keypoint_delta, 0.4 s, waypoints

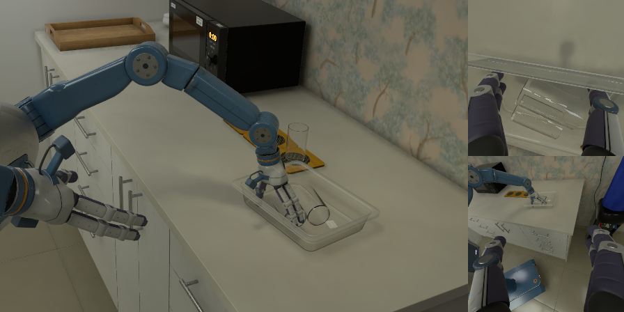R -167 471 725, 51 50 70, 75 13 -65, 126, tips 0 -75 146, 12 74 147, -12 74 147. L 163 845 1296, 23 97 -3, -61 17 77, 126, tips 0 75 145, 12 -74 147, -12 -74 147. Camera 892, 3 47 88, 100 -6 0

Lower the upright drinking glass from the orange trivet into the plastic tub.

R499500500501499499501499499 L490500489500500500500500500
